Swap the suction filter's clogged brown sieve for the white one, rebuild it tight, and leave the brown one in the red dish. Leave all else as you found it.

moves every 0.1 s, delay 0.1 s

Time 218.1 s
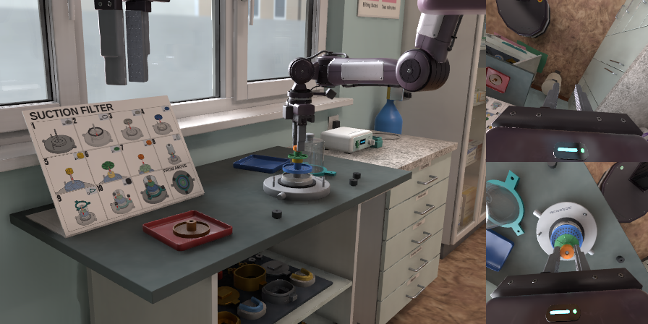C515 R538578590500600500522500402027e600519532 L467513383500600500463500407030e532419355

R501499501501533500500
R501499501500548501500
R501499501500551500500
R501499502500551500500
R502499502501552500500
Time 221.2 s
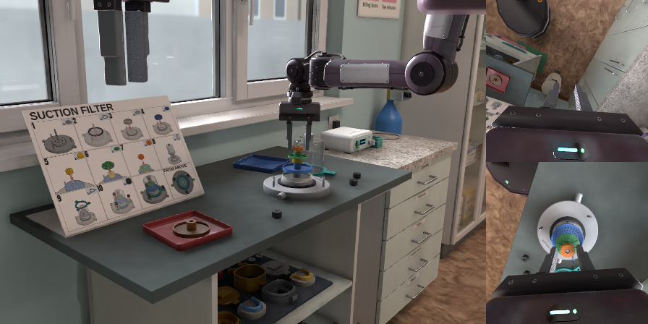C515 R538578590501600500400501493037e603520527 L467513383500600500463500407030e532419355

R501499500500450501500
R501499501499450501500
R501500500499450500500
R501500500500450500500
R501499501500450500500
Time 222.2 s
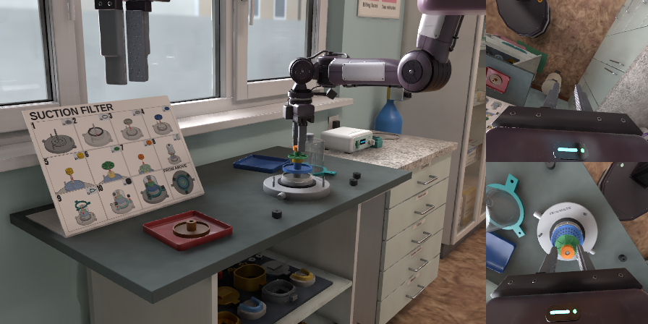C515 R538578590500600501521501402037e601519532 L467513383500600500463500407030e532420355

R501500500500500500500
hold
hold
R502500500500500500478
hold
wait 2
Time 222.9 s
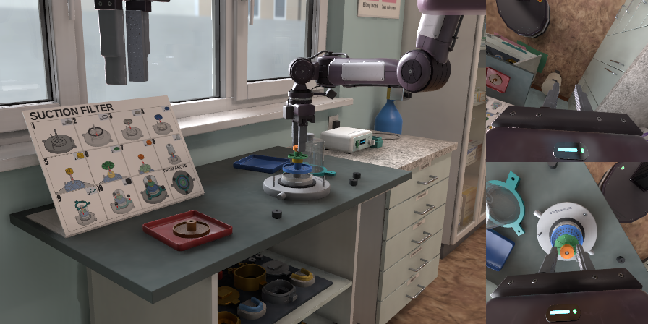C515 R538578590500600500522500403037e601519532 L467513383500600500463500407030e532420355

hold
hold
R501500501500512500500
R501500501500534500500
R501500501500548501500
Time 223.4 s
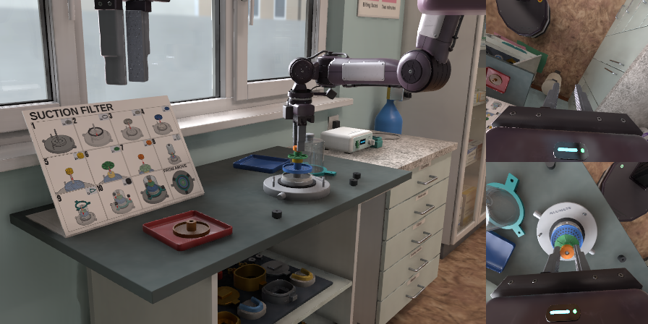C515 R538578590500600500515500401026e601519532 L467513383500600500463500407030e532420355

R501500501500551500500
R501500502500551500500
R501500502500551500500
R501500502500551500500
R502500503500551500500
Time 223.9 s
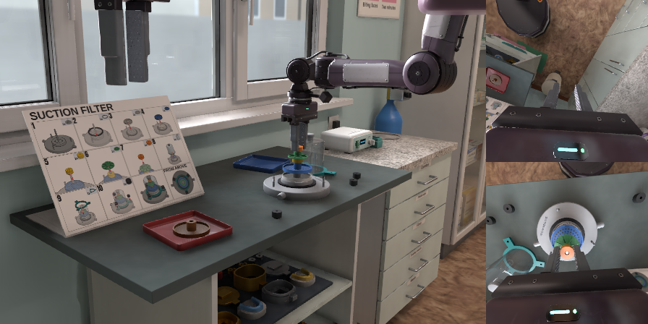C515 R538578590501600500427500432026e603520528 L467513383500600500463500407030e532419355

R502500503500551500500
R502500503501552500500
R503500503501540500500
R503500503500518500500
hold
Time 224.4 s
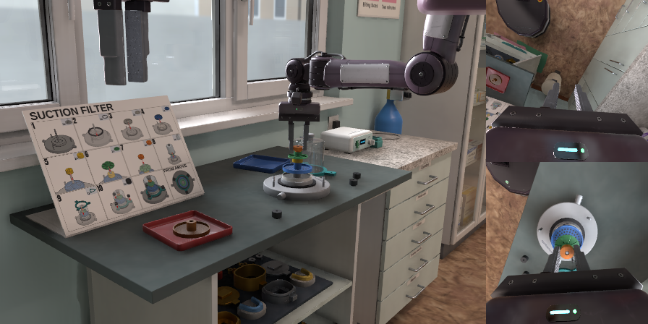C515 R538578589500600500401500517026e603520527 L467513383500600500463500407030e532419355

hold
R503500503501519500500
R503500503501535500500
R504499503500525500500
hold
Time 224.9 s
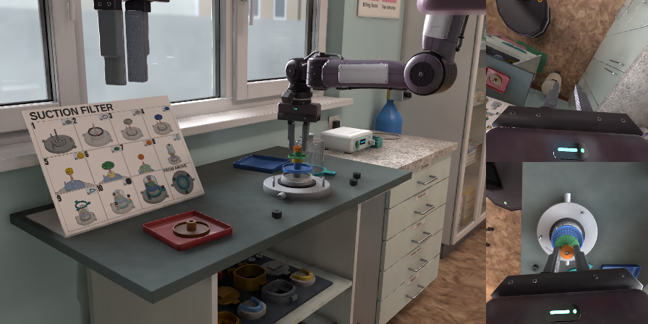C515 R538578590500600499414500550026e602520527 L467513383500600500463500407030e532420355

R504499503501501499500
hold
hold
R504499503500499500514
R504499503500499500511
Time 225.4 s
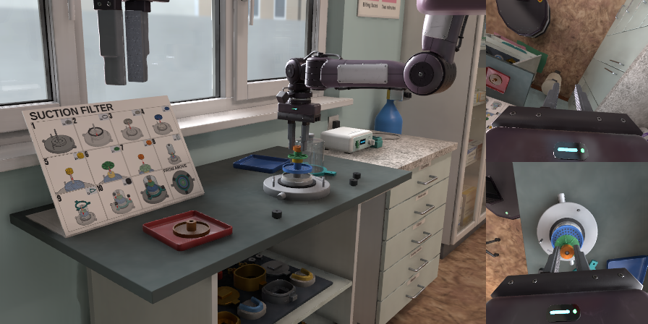C515 R538578590500600500416500554026e602520527 L467513383500600500463500407030e532420355

hold
hold
hold
hold
R500500500500496500500
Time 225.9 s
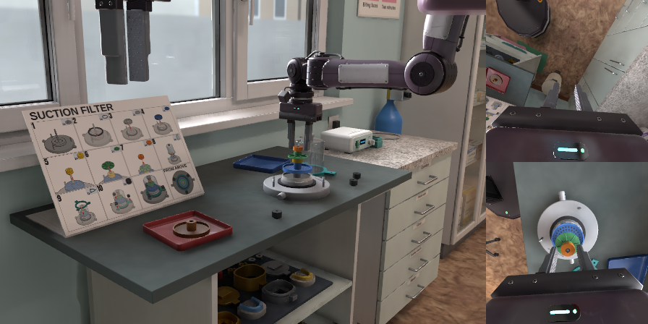C515 R539578590500600500415500553037e603520527 L467512384500600500463500407030e532420355

R500500500500478500500
R501500500500459500500
R502500500500451500500
R502500501500450500500
R502500501500450501500
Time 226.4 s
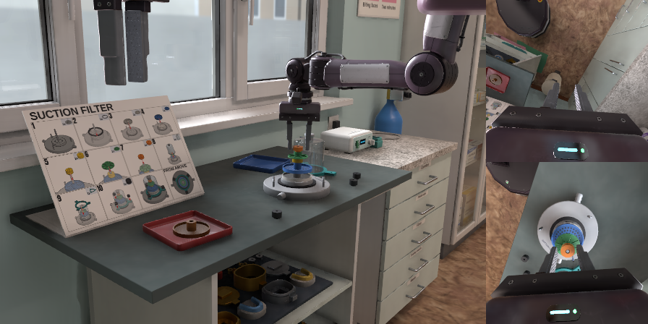C515 R538578590501600500400501493037e603520527 L467513383500600500463500407030e532419355

R501500500500449501500
R501500500500450500500
R501499501500450500500
R501499501499450500500
R501500500499450500500
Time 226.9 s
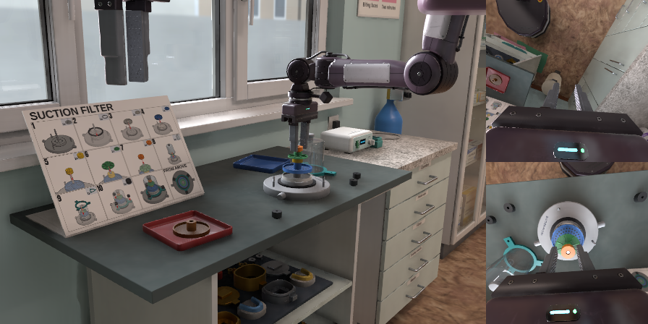C515 R538578590500600500450500413037e602520529 L467513383500600500463500407030e532420355

R501500500500450500500e493498512
R501499501500454501500
R501499501500472500500
R501500500500491500500
hold
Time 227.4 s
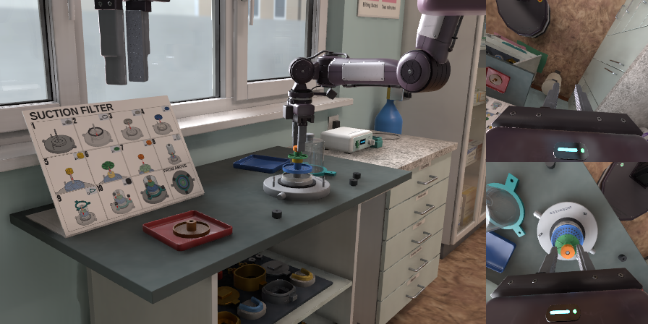C515 R538578590500600501521501402037e601519532 L467513383500600500463500407030e532420355

hold
R501499500500501500478
hold
hold
hold
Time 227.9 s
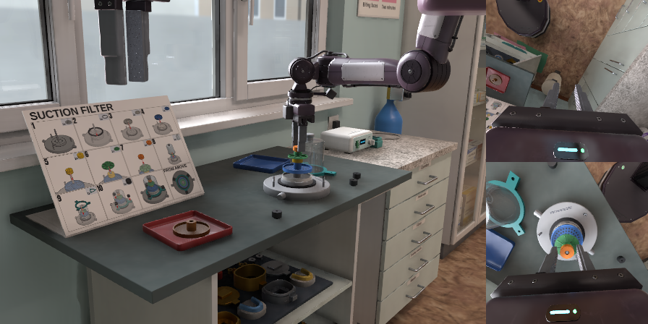C515 R538578590500600501522501402037e601519532 L467513383500600500463500407030e532420355

hold
hold
R501500501499503500500
R501500501500522500500
R501500501500542500500
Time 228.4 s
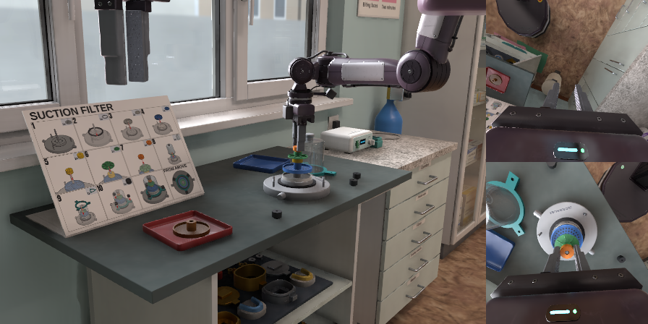C515 R538578590500600500515500401026e601519532 L467513383500600500463500407030e532420355

R502500501500550500500
R502500501500551500500
R502500502500552500500
R502500502500552500500
R502500502500552500500
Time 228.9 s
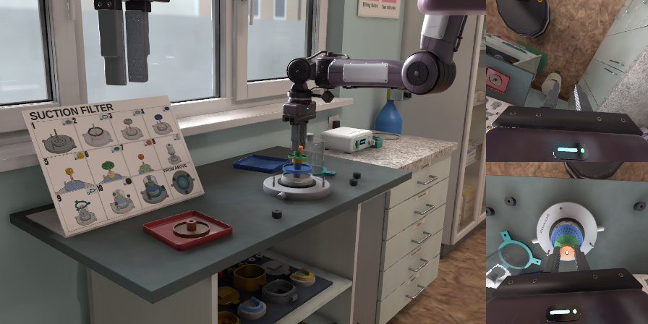C515 R538578590500600500435500424026e602520528 L467513383500600500463500407030e532420355

R502500502500552500500
R502500502500553500500
R503500502500550499500
R503500501500530499500
R503500500
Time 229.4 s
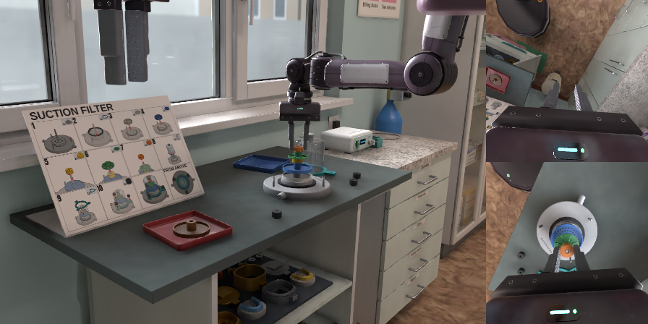C515 R538578590500600500401500512026e603520527 L467513383500600500463500407030e532420355

R503500500500502500500
hold
R503500500500504500500
R503500500500520500500
R503500500500535500500
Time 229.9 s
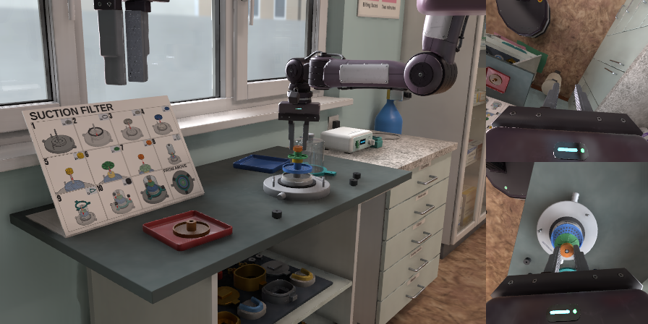C515 R538578590500600500403500525025e603520527 L467513383500600500463500407030e532420355

R503500500500526500500
R503500500500511499500
hold
hold
R503500500500501500520
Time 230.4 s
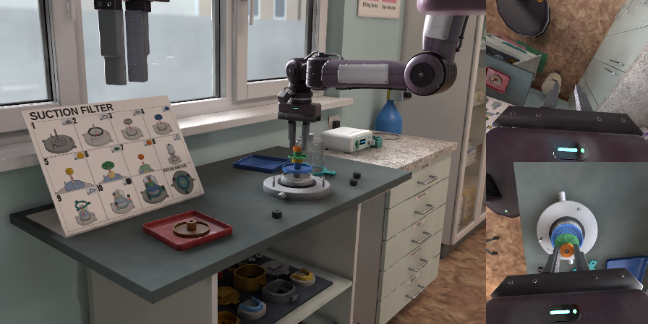C515 R538578590500600500415500552026e603520527 L467513383500600500463500407030e532420355

hold
hold
hold
hold
hold
R500498501
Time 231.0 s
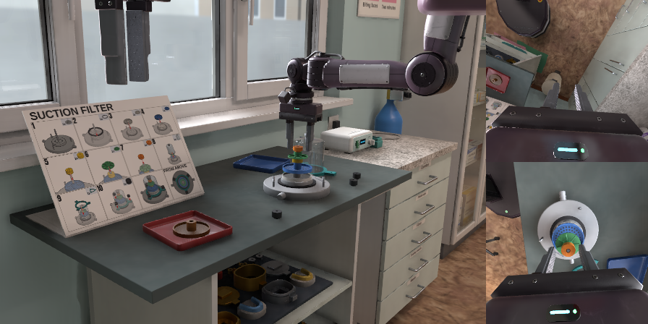C515 R539578590500600500415500553046e603520527 L467513383500600500463500407030e532420355

R500488501
R501479501
R503481506500503500500
R505487514500507500500
R509492528500513500500
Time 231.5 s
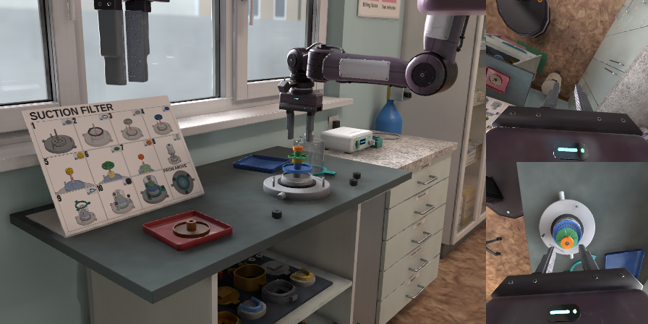C515 R539571592500600500417500556046e604520528 L467513383500600500463500407030e532420355

R513497542499520500500
R514498550499523500500
R515499551500524500500
R516499551501525500500
R516498551501525500500
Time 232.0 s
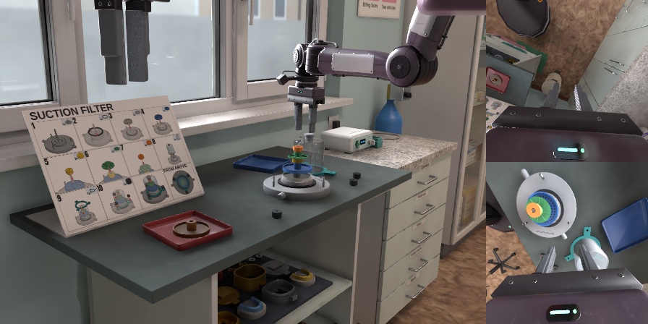C515 R546569616500600499446501584046e597517540 L467513383500600500463500407030e532420355

R516497548501523500500
R514499543501521500500
R510502529500515500500
R505504514500509500500
R502502505501505500500
